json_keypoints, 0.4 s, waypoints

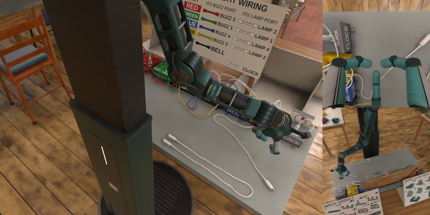R 257 -412 69, 19 -9 -98, -86 47 -22, 24, tips 0 -20 136, 17 10 137, -18 10 136. Base. Camera -417 -411 781, 57 43 -70, 60 -80 1
{"arm": {"points": [233.5, -400.9, 185.8, 275.5, -422.3, 73.3, 238.2, -401.8, 63.9], "thumb": [0.0, -19.6, 136.2], "index": [17.2, 9.9, 136.5], "middle": [-17.9, 10.3, 136.2]}, "base": [0.0, 0.0, 0.000]}

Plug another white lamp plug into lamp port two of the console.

{"arm": {"points": [208.2, -388.0, 164.2, 215.4, -429.2, 49.7, 173.0, -419.0, 51.7], "thumb": [0.0, -20.4, 136.3], "index": [17.5, 9.6, 136.5], "middle": [-17.5, 10.4, 136.1]}, "base": [0.1, 0.0, 0.000]}
